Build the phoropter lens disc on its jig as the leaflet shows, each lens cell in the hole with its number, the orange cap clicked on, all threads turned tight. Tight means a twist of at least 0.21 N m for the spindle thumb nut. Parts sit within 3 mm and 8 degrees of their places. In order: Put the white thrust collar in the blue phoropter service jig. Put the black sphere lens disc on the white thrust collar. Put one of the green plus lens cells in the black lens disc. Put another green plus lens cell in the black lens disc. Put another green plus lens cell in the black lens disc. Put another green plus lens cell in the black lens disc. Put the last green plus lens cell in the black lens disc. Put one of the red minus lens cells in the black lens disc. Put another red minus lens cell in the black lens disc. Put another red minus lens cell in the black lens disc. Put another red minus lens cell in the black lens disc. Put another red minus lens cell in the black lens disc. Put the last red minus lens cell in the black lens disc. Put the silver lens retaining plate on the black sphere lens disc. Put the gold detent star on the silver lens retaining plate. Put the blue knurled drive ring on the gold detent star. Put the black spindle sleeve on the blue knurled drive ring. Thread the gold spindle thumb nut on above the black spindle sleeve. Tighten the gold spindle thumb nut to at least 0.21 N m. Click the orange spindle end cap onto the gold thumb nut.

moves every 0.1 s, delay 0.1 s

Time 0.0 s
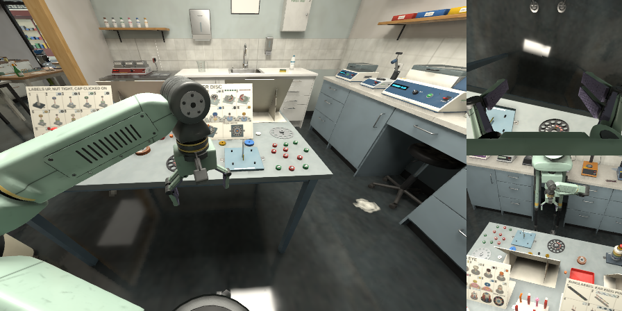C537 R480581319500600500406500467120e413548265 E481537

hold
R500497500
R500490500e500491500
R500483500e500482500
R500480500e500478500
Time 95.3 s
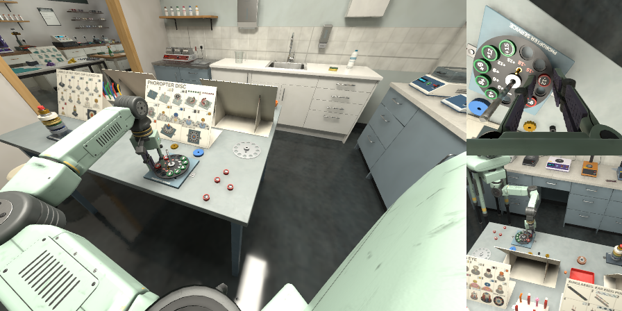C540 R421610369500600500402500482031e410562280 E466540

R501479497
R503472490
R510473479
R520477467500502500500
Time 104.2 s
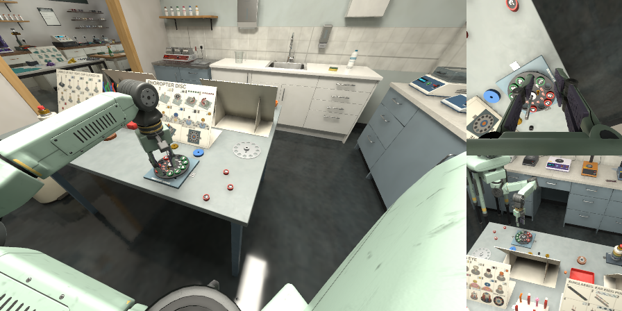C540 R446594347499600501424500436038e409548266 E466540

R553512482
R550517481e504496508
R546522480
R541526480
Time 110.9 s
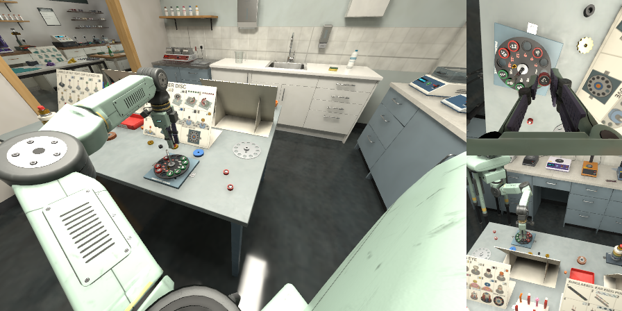C540 R434596386500600500497500600022e425545296 E466540

R495512501500488500500
R498506500
hold
hold
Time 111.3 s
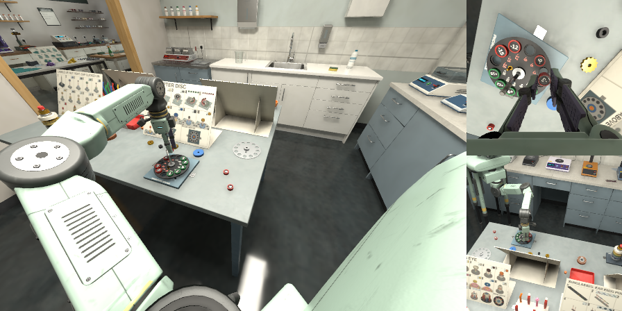C540 R431601386500600500482500598022e425546296 E466540

hold
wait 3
R501507499
R501514499
R501519499
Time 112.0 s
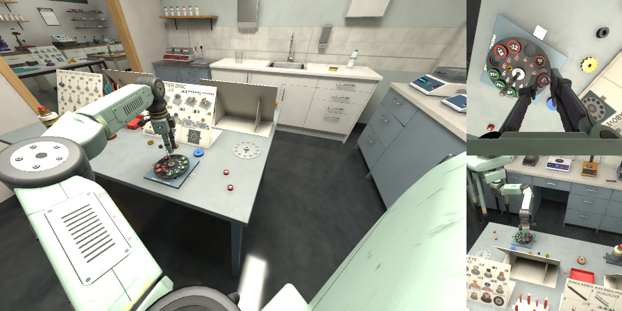C540 R432603386500600500482500598022e424548296 E466540

R501519499
R500515500
R500509500
R500504500
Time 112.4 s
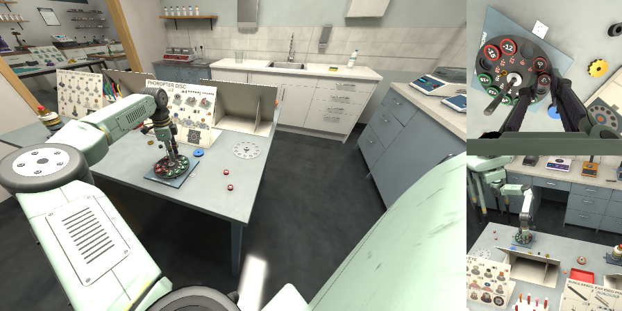C540 R432610385500600500482500598022e423550296 E466540

hold
hold
R500501500500499500510
R500501500500499500508
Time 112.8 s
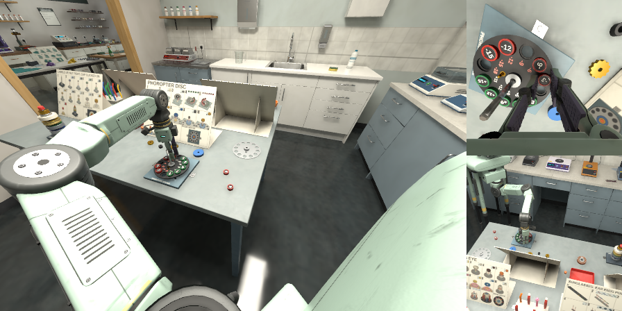C540 R432610385500600500482500598023e422550296 E466540

R500501500500500500500
hold
R500497500500500500508
R500490500
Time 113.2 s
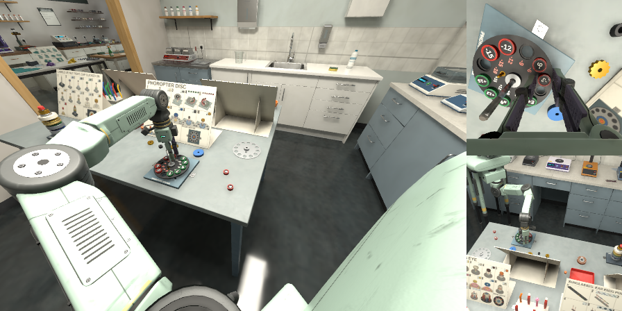C540 R432610385500600500482500598030e423550295 E466540

R503480501
R507471502
R518469504
R533473506
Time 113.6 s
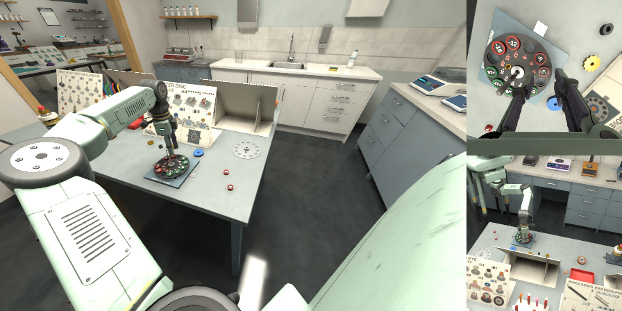C540 R435599386500600500482500598038e426545297 E466540

R544481503e512494510
R548487494e505499505
R549492486e501496499
R549498478e497500497
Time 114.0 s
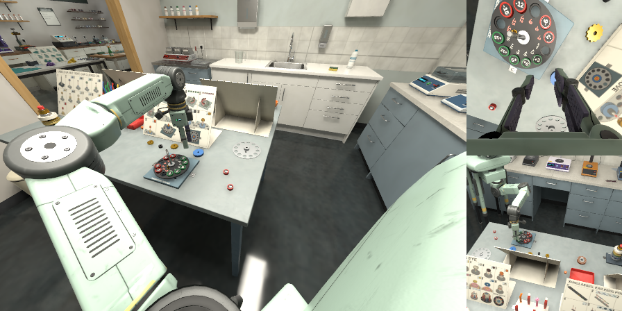C540 R456593384500600500482500598038e429543299 E466540

R547505475e494507498
R546511476e496506499
R546515477e500503502
R546519478e503502504
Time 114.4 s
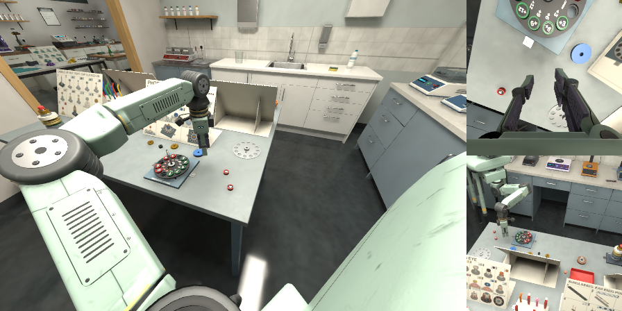C540 R476596374499600501482499598038e428544298 E466540

R543523481
R537527483
R527525488
R514519494
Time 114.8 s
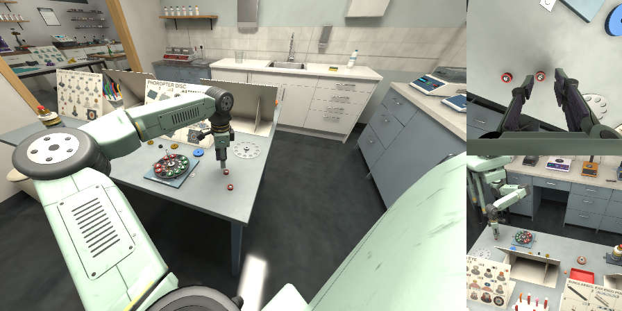C540 R492607367499600500482500598038e430546301 E466540

R505512498
hold
R500501500
hold
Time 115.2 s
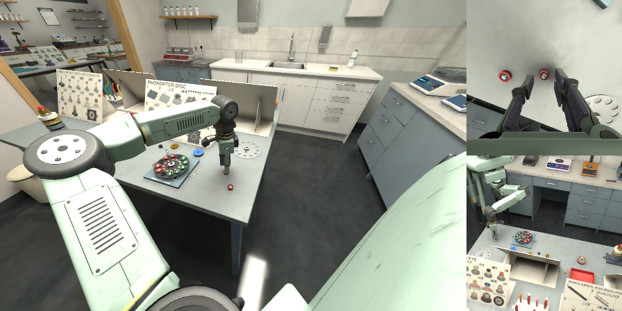C540 R493610366500600500482500598038e430547302 E466540

hold
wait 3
R500506500
R499512500
R499514500
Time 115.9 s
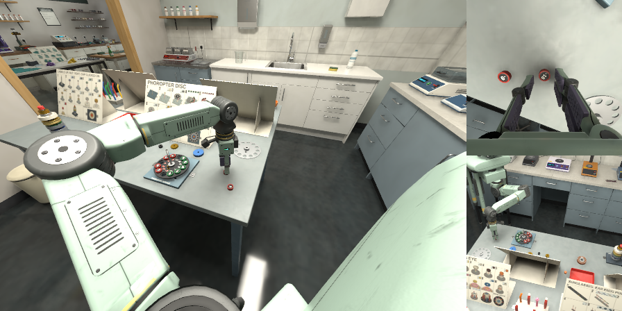C540 R493612367500600500482500598038e429548302 E466540

R500512500
R501507500
hold
hold
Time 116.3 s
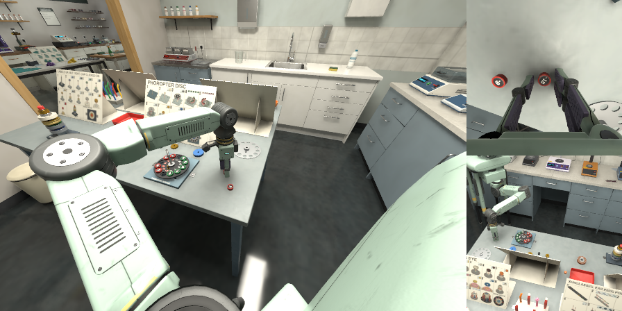C540 R493616367500600500482500598038e429549303 E466540

R500499500500500500462
hold
R500500500
hold
hold
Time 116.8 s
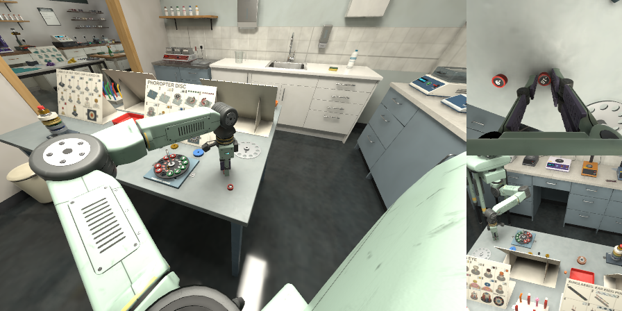C540 R493616367500600500482500598023e429549303 E466540

hold
hold
hold
R499493500500502500500
R498485500500506500500
